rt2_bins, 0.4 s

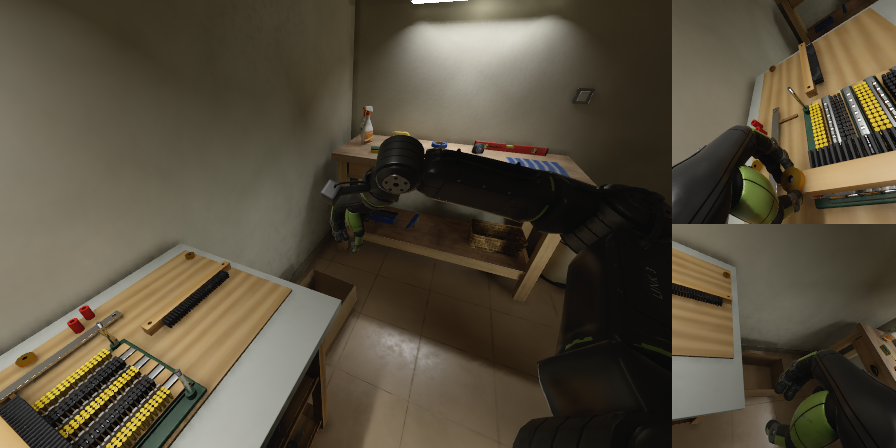R 467 -283 262, -1 0 -100, 100 0 -1, 30, tips 15 24 124, 24 69 125, 6 69 125, -10 40 66, -21 39 59. L 550 369 123, 0 0 -100, -83 56 0, 20, tips 18 -29 124, 23 -68 126, 6 -60 123, -10 -41 57, -22 -41 51. Base. Camera 101 -43 586, 73 -42 -54, -50 -87 0

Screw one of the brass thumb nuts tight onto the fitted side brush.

0 128 128 128 128 128 128 175 128 128 128 128 128 128 128 128 128 128 128 128 128 128 128 128 128 128 126 127 107 255 129 127 128 128 131 127 128 129 128 128 127 127 128 127 127 128 128 128
